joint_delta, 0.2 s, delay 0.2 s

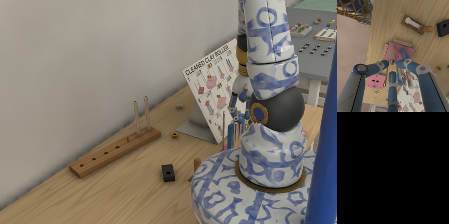R joints 29 14 -38 141 18 29 -57, 182 -259 210, 0 0 -100, 91 -42 0, 21, tips 0 -18 146, 16 9 146, -16 9 146. Torso joints 585. Base. Camera -45 716 785, 39 -78 -48, -90 -42 -5

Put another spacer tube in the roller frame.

R413437471440394604643507t500497500i503502500m497502500 B500500500
